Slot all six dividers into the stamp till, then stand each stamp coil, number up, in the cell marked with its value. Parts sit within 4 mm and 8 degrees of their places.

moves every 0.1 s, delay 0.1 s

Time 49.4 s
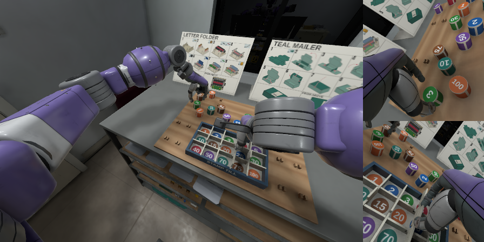C545 R546581306502600504544496590012t515528624i515567625m507545563r490543556e602520250 L519584372500600500405500468029t515483624i515422626m506456574r490460566e440544318

R501503498
R500504499
R499504500
R500504500
hold
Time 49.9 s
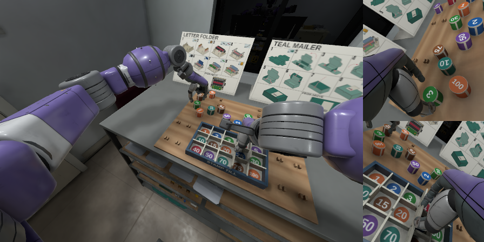C545 R546582305496600504545498590012t515529624i515567625m507545563r490543556e604522247 L519584372500600500405500468029t515483624i515422626m506456574r490460566e440544318

hold
hold
R499503501 L500506500t500495500i500506499
R499506501 L501512500
R500507501 L501513500i500505500
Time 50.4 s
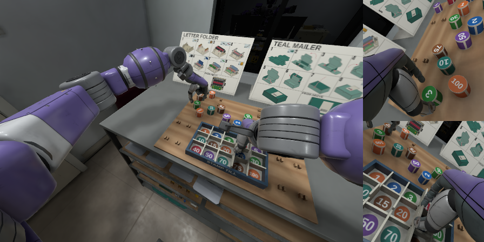C545 R546584305496600504544498590012t515529624i515567625m507545563r490543556e604523248 L519586372500600500405500468025t515481624i515426625m506456574r490460566e440545318

R500507500 L500510500t500496500i500504500
R500507500
R500506500 Lt500497500i500504500
L500500500t500496500i500504500
Lt500499500i500501500
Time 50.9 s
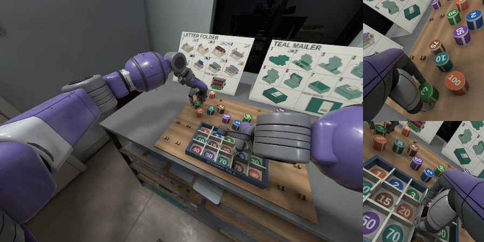C545 R546587305496600504545498590012t515529624i515567625m507545563r490543556e604525248 L519589371500600500405500468019t515477625i515430625m506456574r490460566e440547318

R500500500 Lt500495499i500505499m500500499r500500499
Lt501490498i501509498m500500497r500500497
Rt500508498i501492498 L500499500t501489498i501510498
Rt500503500i500497500 L500493500t501488497i502511497m500500497r500500497
Rt500499500i500501500 L500485500i501512497m500500497r500500497
Rt500499500i500501500 L500477499m500500497
R500499500t500498500i500502500 L501474497m500500497r500500497
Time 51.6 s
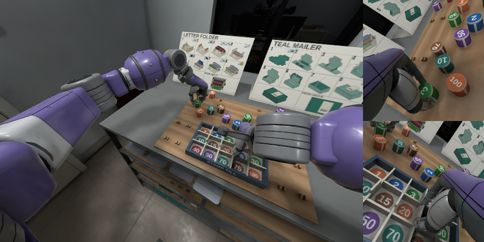C545 R546587305496600504544498590014t515527624i515568625m507545563r490543556e604525248 L519585371500600500405500468016t515475624i515431625m506456569r490460561e440544318

R500493500t500498500i500502500 L506477490e497487501
R501486500t500493500i500506500m500500502r500499502 L510485481m500500497r500499497
R503485500500498500500t500491500i500507500m500499506r500499505 L515491470
R508488501499495500500t500492500i500506500r500498506 L518497462t500489498m500500497r500499498
R522493503499491500500m499500506r500498506 L521500458
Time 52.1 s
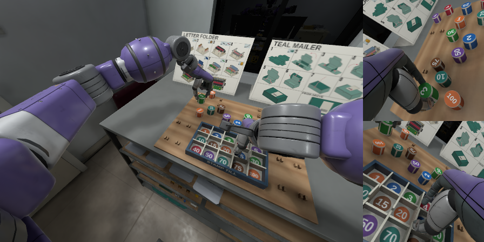C545 R547582305496600503543499590025t515520624i515575625m507544567r490542559e606522246 L525576361500600500405500468016t515475624i515432625m506456565r490459558e438541318

R537497505500486499500m499500506r500499505e522497463 L522500457m500499498r500499499
R547500505500484499500 L522500457
R552500506499484499500r500500502 L521500457
R553501507499484499500m500500501 L521500458e512497502
R553501507500484499500 L521501458
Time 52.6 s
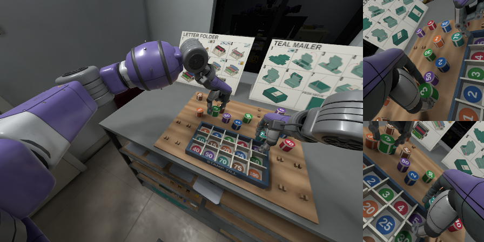C545 R567580308497600501520499598029t515517624i515577625m506544573r490540565e615522228 L535576341500600501405501468017t515475624i515432625m506455563r490458556e440542319

R552500507500484499500 L519500460
R549501506500484498500 L517501464499501500500
R538502505500485498500 L513503473
R525504504500488498500 L508506484
R512506502500493499500e500500501 L504509492
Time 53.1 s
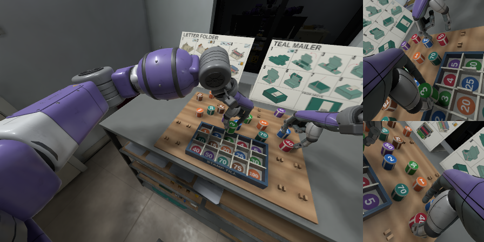C545 R593581312499600500492500600029t515517624i515577625m506544574r490540566e618525217 L545577321500600500405500468017t515475624i515432625m506455563r490458556e448542320

R503509500 L501510498
R500506500 L500506500
hold
hold
hold
R499506500t500505500i500495500 L499507500
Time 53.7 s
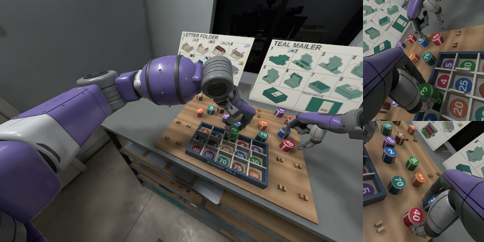C545 R596584312499600500485500599029t515517624i515577625m506544574r490540566e618525217 L546580319500600500405500469017t515475624i515432625m506455563r490458556e449544320

R499512500500499499500 L498514499
R499513500i500495500 L499515499
R500510500t500504500i500495500 L500512500
Ri500495500 L500509500
Rt500503500i500495500 L500505500
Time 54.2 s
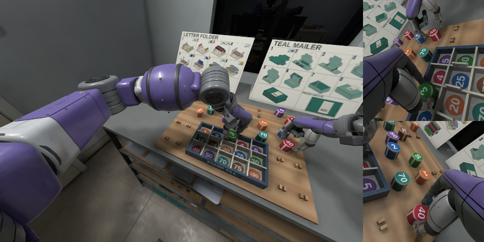C545 R596589312500600500485500599020t515522624i515571625m506544574r490540566e618527218 L546586319500600500405500469017t515475624i515432625m506455563r490458556e448548319

R500500500t500504500i500495500
Rt500502499i500497499 L500501500
Rt501506498i501494498m500500499r500501498
Rt501511498i502490497m500500497r500500497
Ri501490498r500500497 Lt500491498i501508498
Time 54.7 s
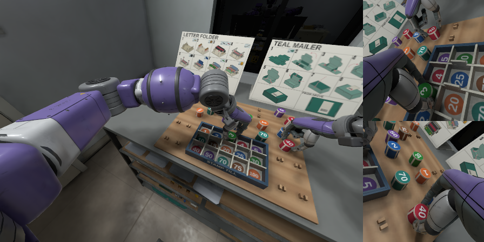C545 R596589312500600500485500599018t515523624i515568625m506544574r490540565e618527218 L546587319500600500405500469017t515475624i515432625m506455563r490458556e448548319

Rm500500497r500500497 Lt500497500i500503500
R500498500m500500497r500500497 L500502500t500501500i500499500
R500492500m500500497r500500497 Lt500502500i500499500
R499483500m500500497r500501497 L499500500t500502500i500499500
R497475500 L499494500t500503500i500498500
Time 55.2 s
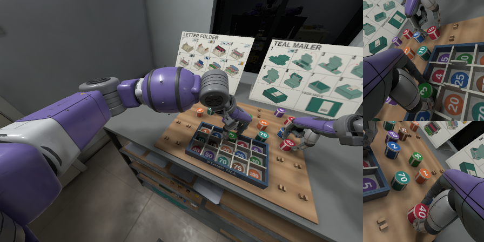C545 R596588312500600500485500599017t515524624i515568625m506544569r490540560e618527217 L546587319500600500405500469019t515476624i514429625m506455563r490458556e448548319

R493472500m500500497r500501497 L499486501t500507500i500495500m500500502r500501501e501489502
R482478499499499500500 L499483504500499500500t500507500i500494500m500501506r500501505
R469487499499497500500m500500497r500501498e497489507 L498486509t500505500r500502506
R458496499500497500500 L494493521500498500500i501498500m500500506r500501506
R451499499500497500500 L490498534500497500500m500500506r500501505
